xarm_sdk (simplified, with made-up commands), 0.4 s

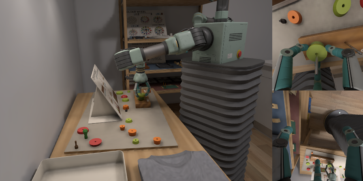R 349 -261 1137, 0 0 -100, -64 77 0, 142, tips 0 -82 147, 71 41 147, -71 41 147. L 387 285 891, 0 0 -100, 96 -28 0, 53, tips 0 32 146, 31 -18 146, -31 -18 146. Base. Camera -546 1075 1306, 74 -60 -30, -63 -77 -3
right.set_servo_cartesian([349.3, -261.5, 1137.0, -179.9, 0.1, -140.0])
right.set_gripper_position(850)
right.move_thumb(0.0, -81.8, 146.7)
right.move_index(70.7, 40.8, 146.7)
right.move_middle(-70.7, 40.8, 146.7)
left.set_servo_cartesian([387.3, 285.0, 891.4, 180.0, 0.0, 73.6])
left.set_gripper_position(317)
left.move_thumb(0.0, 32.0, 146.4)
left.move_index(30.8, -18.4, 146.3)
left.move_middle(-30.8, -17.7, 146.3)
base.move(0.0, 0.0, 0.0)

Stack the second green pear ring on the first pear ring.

right.set_servo_cartesian([349.4, -261.2, 1137.0, -179.9, 0.1, -140.0])
left.set_servo_cartesian([387.3, 285.2, 874.9, 179.9, 0.0, 73.7])
left.set_gripper_position(325)
left.move_thumb(0.0, 33.6, 146.4)
left.move_index(32.5, -19.0, 146.3)
left.move_middle(-32.6, -18.3, 146.4)
